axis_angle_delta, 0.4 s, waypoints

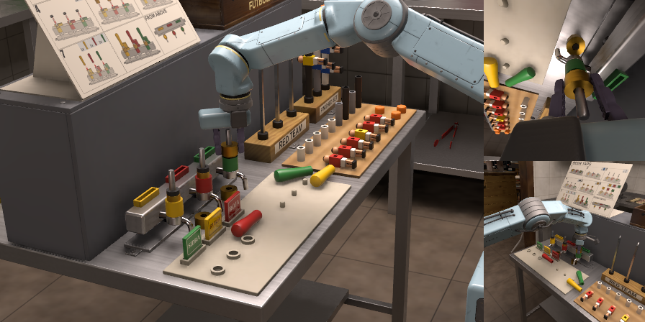R 736 -131 106, -1 -1 -100, 82 58 -1, 36. Base. Camera 8 1260 741, 42 -82 -39, -89 -44 -4

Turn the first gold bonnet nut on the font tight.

position: -0.3 0.8 0.0; rotation: 0.00 -0.01 -1.00 27.4; gripper: 2.6
base: 0.0 0.0 0.0
